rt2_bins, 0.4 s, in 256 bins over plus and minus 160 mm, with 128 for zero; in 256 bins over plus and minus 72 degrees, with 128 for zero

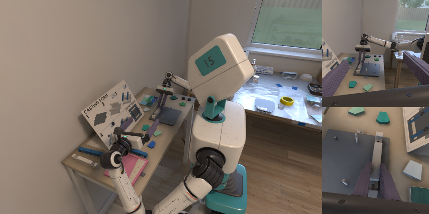R 471 -385 37, 6 68 -73, 100 -9 -1, 19. L 375 91 296, -3 -100 -7, -98 2 19, 128. Base. Camera 66 697 844, 28 -77 -57, -94 -34 0

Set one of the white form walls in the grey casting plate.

0 128 127 125 128 127 128 255 128 128 128 128 128 128 0 128 128 128
